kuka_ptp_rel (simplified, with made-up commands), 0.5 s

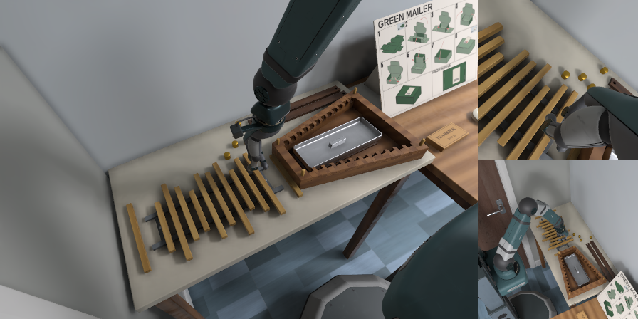R joints -18 38 116 16 24, 472 161 76, -47 11 -88, 88 -7 -47, 0, tips 36 61 110, 20 42 64, 5 41 109. Torso joints 686. Base. Camera 142 357 594, 58 -25 -78, -49 -87 -9

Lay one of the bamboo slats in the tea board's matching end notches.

PTP_REL {A1 -6.76, A2 6.92, A3 -10.18, A4 8.64, A5 8.11}
SET_middle({middle_x -0.6, middle_y 1.0, middle_z 3.0})
